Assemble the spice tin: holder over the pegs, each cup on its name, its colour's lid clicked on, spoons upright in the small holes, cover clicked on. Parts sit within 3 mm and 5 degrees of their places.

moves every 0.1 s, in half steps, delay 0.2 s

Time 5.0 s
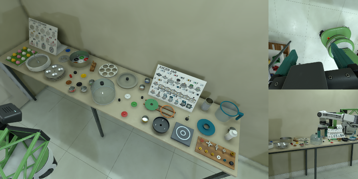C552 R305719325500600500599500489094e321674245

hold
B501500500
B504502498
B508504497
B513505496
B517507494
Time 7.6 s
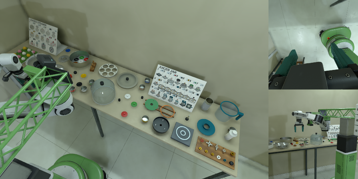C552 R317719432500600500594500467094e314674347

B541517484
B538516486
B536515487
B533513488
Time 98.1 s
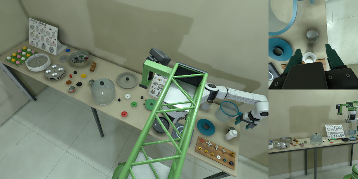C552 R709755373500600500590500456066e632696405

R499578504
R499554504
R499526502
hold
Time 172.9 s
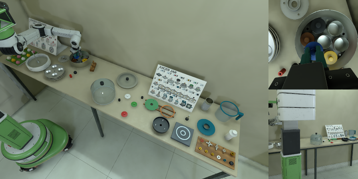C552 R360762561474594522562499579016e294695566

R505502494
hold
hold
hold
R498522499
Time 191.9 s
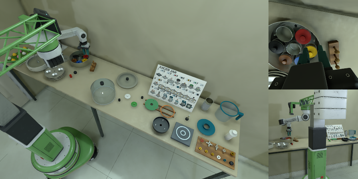C552 R385763572500600501599500488026e317693526

R577484416
R577484416
R577484416
R577484416e558506527
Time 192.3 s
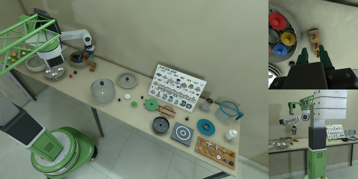C552 R401759554500600501599500488032e323693529

R578484417e567502530
R578484417e576504529
R577484416e583506527
R577484416e588508524
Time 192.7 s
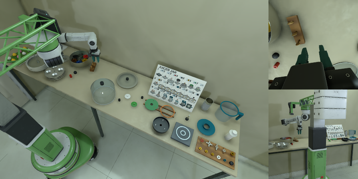C552 R417756536500600501599500488032e335694535

R575484417e598508519
R577484416e604506515
R577484416e610504508
R577484416e611506501
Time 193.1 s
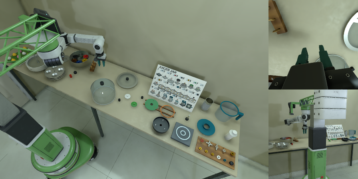C552 R434752518500600500599500488032e354696540

R575484417498498499500e612502494
R577484416e615498487
R577484416
R577486416
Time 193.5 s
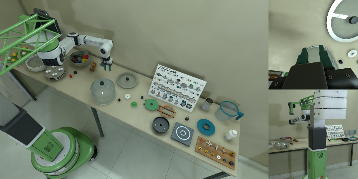C552 R450749501500600500599500489032e378696541

R577490416
R577502416e608498456
R575514417e600500450
R574524419e593508443
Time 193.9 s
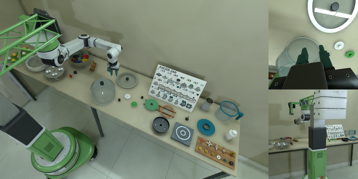C552 R466746483500600500599500489032e403696534

R574530419e587512438
R573534420e582510434
R573534420
R573534420
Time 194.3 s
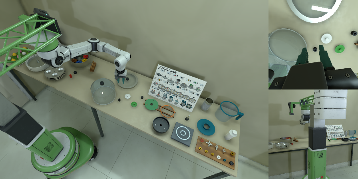C552 R482751465500600500599500489032e423697522

R574536422
R572546425
R566556431e551512417
R550572446
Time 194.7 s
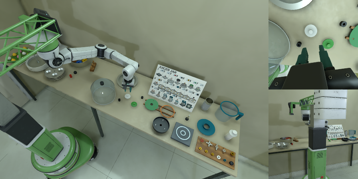C552 R498758448500600500599500489032e439700506

R537580464
R520574480
R509554492
R503528500
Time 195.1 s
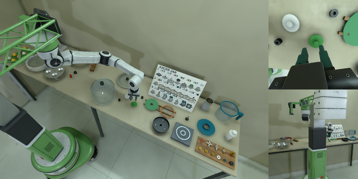C552 R509773436499600500599501489032e447705490

hold
hold
hold
hold
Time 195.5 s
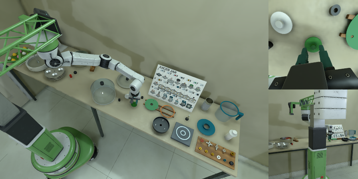C552 R510780435500600500599500489032e447708487

R499500502
hold
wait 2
R502512501
R503524503
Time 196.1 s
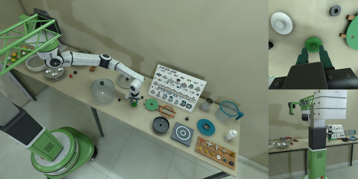C552 R510780435500600500599500489032e447708487

R502530501
R500524500
R500514500
Re504494498
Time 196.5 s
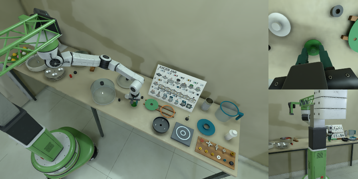C552 R510784435500600500599500489032e447710486

hold
R500498500502500501475
hold
hold
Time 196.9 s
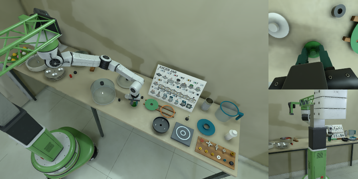C552 R510786435500600500599500489032e447710485

hold
hold
hold
hold
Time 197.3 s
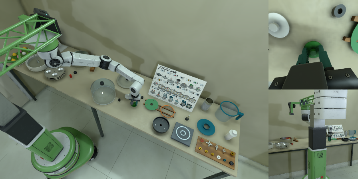C552 R510786435500600500599500489026e447710485

hold
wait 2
R500474500498500499500
R499446502
R493418508
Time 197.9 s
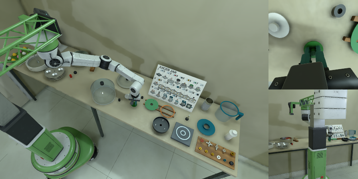C552 R510786435500600500599500489016e447710485

R484404515e500456540
R469402532
R453414547
R440432562
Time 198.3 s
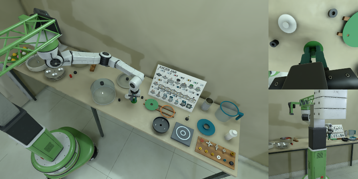C552 R509770437501600500599499489016e447704491

R431450570e446486580
R426460576e437486581
R423464579e431486578
R423466579e428486573
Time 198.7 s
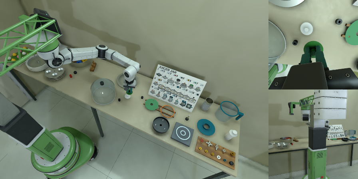C552 R497755449501600500599499489016e438699507

R423466579
R423468579
R424472580
R423482582e406490553
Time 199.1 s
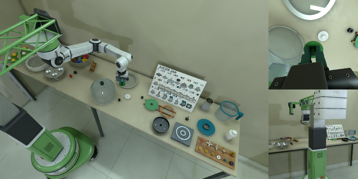C552 R481748465501600500599499489016e423696523

R420492582e395492549
R420500582e392496541
R422504580
R422508580
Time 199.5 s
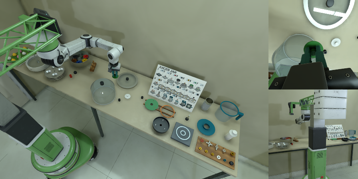C552 R465744482501600500599499489016e402695535

R422512580
R422514580e383498509
R422514580e384494502
R422514580e385494495
